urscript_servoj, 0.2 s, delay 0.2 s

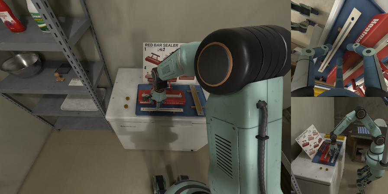R joints -16 28 104 -3 41 20, 458 137 63, 0 0 -100, 100 -2 0, 44, tips 0 -30 146, 26 15 147, -25 15 147. Torso joints 272. Base. Head 0 52. Camera 48 210 665, 62 0 -79, 0 -100 0
servoj([-0.2826, 0.4802, 1.8109, -0.0600, 0.7119, 0.3489])
rq_move(177)
set_thumb([0.000, -0.030, 0.146])
set_index([0.026, 0.015, 0.147])
set_middle([-0.025, 0.015, 0.147])
set_torso([0.272])
set_base([0.000, 0.000, 0.0000])
set_head([0.0003, 0.9065])

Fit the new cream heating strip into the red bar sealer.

servoj([-0.2570, 0.4909, 1.8323, -0.0563, 0.6786, 0.3214])
set_thumb([0.000, -0.030, 0.147])
set_index([0.026, 0.016, 0.147])
set_base([0.000, 0.000, -0.0001])
